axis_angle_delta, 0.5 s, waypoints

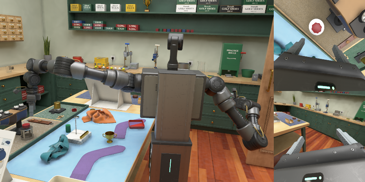R 379 -432 207, 94 33 -7, 34 -86 38, 110. L 9 840 169, 2 8 -100, 93 36 5, 95. Base. Camera -1194 164 654, 96 3 -26, 4 -100 4

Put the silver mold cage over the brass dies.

right position: 0.0 0.0 0.0
left position: -4.7 -0.6 0.5; rotation: -0.16 -0.01 0.99 32.9
base: 0.0 0.0 0.0
